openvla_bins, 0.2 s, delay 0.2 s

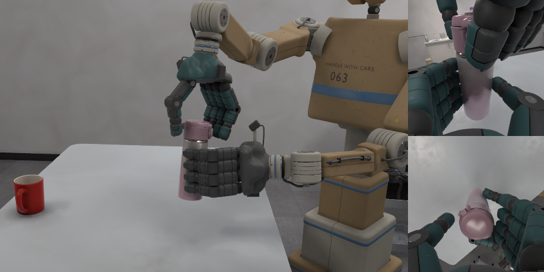R -17 -23 1067, -12 98 14, 81 2 58, 85, tips 0 -57 180, 43 53 183, 14 53 183, -14 53 183, -43 53 183. L -17 78 1081, -99 1 16, 15 -13 98, 56, tips 0 43 181, 43 -39 183, 14 -39 183, -14 -39 183, -43 -39 183. Camera 1353, 3 -96 -26

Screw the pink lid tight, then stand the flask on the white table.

128 128 128 128 127 127 138 128 128 128 128 128 128 128 128 128 128 128 128 128 128 128 128 128 128 128 128 128 67 128 128 128 128 128 128 128 128 128 128 128 128 128 128 128
